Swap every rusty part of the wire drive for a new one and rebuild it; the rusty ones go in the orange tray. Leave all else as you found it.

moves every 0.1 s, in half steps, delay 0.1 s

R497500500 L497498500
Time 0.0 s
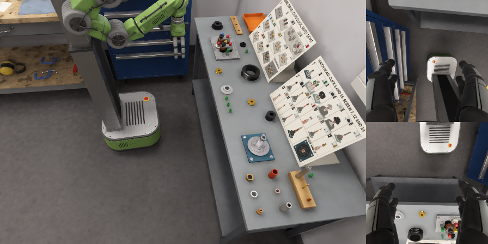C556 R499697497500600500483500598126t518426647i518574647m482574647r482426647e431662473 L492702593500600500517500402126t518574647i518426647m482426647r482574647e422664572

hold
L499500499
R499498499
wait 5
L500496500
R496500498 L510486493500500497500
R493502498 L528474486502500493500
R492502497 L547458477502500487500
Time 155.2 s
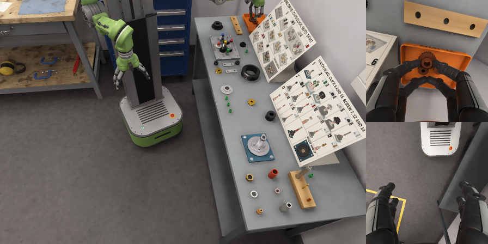C556 R447699440500600500589500546126t518426647i518574647m482574647r482426647e404657500 L628721607512599504480498598022t519517647i518479647m482495642r482506642e553661567

L506522497
L497512497
L497504497501500499500
hold
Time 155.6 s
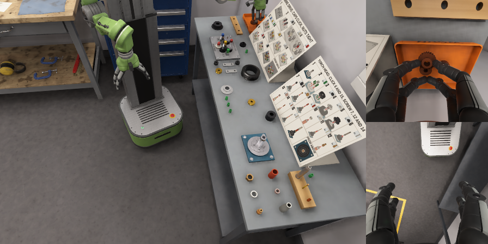C556 R447699440500600500589500546126t518426647i518574647m482574647r482426647e404657500 L630725607513599504487498599022t519517647i518479647m482495642r482506642e554661567

hold
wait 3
L497496500
hold
L496496498
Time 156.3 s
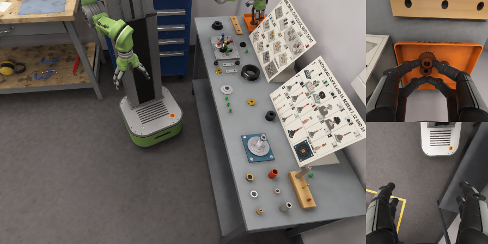C556 R446699440500600500589500546126t518426647i518574647m482574647r482426647e404657500 L630725607513599504488497599022t519517647i518479647m482495642r482506642e554661567

hold
hold
L500508500
L500522500
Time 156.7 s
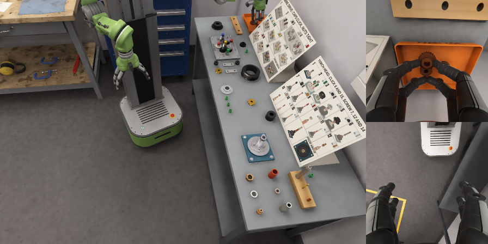C556 R446699440500600500589500546126t518426647i518574647m482574647r482426647e404657500 L630725607513599504488497599022t519517647i518479647m482495642r482506642e554661567

L499528499
L499526499
L499520499
L497516500m500510495r500489495
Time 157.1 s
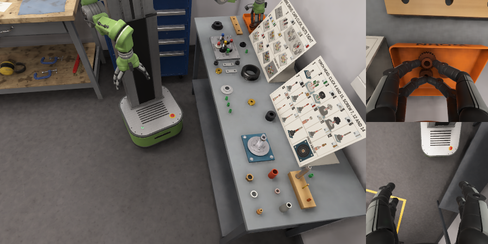C556 R447699440500600500589500546126t518426647i518574647m482574647r482426647e404657500 L630731607513599504488498599022t519517647i518479647m482495642r482506642e554661567

L497508500t499488495i500520492m500504498r500496498
L497502500t499499499i500507497m500491503r500508503
Lt500506500i500497499m500482505r500517504
Lt500507500i500496499m500482504r500517504
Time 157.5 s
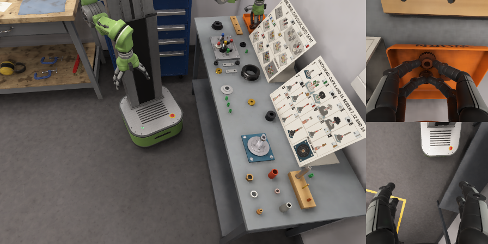C556 R446699440500600500589500546126t518426647i518574647m482574647r482426647e404657500 L630733607513599504488498599023t518519647i518480647m482492643r482509643e554661567

Lt500507500i500494500
Lt500503500i500496500
R499500499500502500500 L497496500i500499500
R496500493500518503500e506514489 L497482500t500499500e501496501
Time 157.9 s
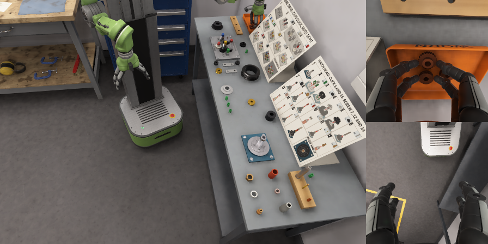C556 R447699440500600500589500546126t518426647i518574647m482574647r482426647e404657500 L630733607513599504488497599035t518526647i518475646m482476646r482524646e554661567

R495500486498534507500e512522481 L497466500500498500500e496498498
R495500480497542508500e515522478 L492446497500492500500e492502494
R497502481498542507500e515518478 L483436493497480500500e486504494
R497500481497542505500e514512480 L467450490493456501500e478512490
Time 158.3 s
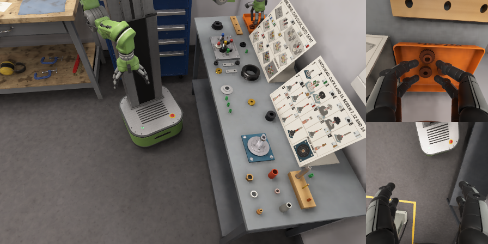C556 R446699437495600499597505523126t518426647i518574647m482574647r482426647e406660497 L629725606513599505483497599033t518525647i518475646m482476646r482524646e553662567

R494500481495542507500 L451474487489434502500e471524489
R494500481494542508500 L441492485489422502500
R495500483494542508500 L440498484490420504500
R497498484494542505500 L444500480490420504500
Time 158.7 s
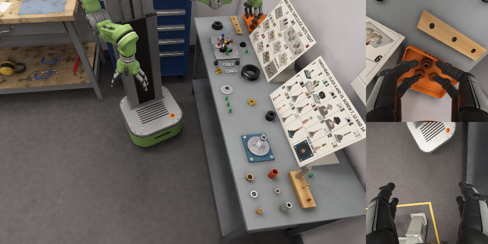C556 R445700433489599498599511491126t518426647i518574647m482574647r482426647e409662493 L619720604511599504440503580033t518525647i518475646m482476646r482524646e547667564

R495498483494542505500 L446500476490418504500
R494500481493542507500 L449500470490418504500
R495500480493540507500 L454500466491418505500
R497500481490540507500 L457500461494418505500
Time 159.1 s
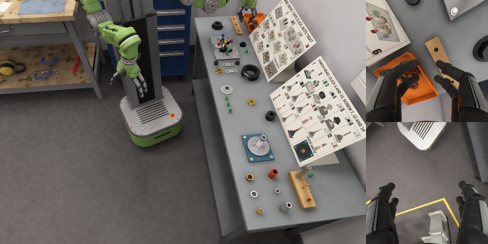C556 R444700429484599498591514461126t518426647i518574647m482574647r482426647e411661490 L608720598507600503406506532033t518525647i518475646m482476646r482524646e539671560

R495500483490542507500 L461500457494420505500
R495500483490542507500 L466500453494420505500
R495498483490540507500 L470500449496420504500
R495500483488540505500 L475500448496420504500
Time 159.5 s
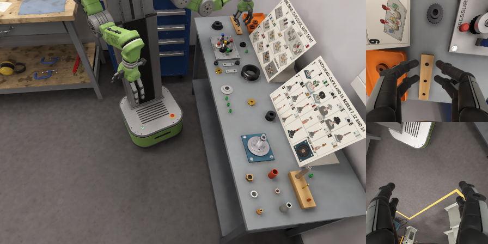C556 R444699425478597496574514434126t518426647i518574647m482574647r482426647e413660487 L601720589503600502404503474033t518525647i518475646m482476646r482524646e532672554

R495500483488540505500 L480500448496420504500
R495500483488540505500 L489500446497418505500e490494480
R495500483486540505500 L493500444500418506500
R495500483486540505500 L499498445500420506500
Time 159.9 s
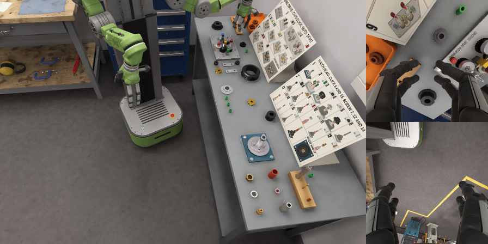C556 R443700421473596496550511414126t518426647i518574647m482574647r482426647e415659484 L597720577499600501435500424033t518525647i518475646m482476646r482524646e528671549

R495500483486540505500 L503500444500420506500
R494498481486540505500 L505500442501420504500
R495500483484540506500 L504506445501426504500
R495500483484540506500 L505522458501442504500
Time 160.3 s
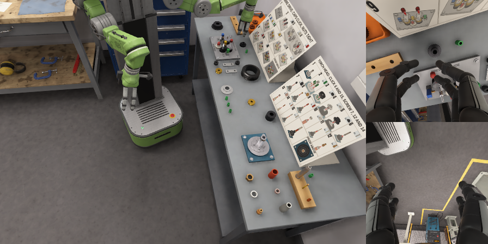C556 R442699417467594495522502402126t518426647i518574647m482574647r482426647e418659481 L598720565495600500487499401033t518525647i518475646m482476646r482524646e528667545

R495500486484536503500 L503536473501460501500
R495498491489522502500 L501534486500480500500
R497498497496508501500 L499524496
L499512501
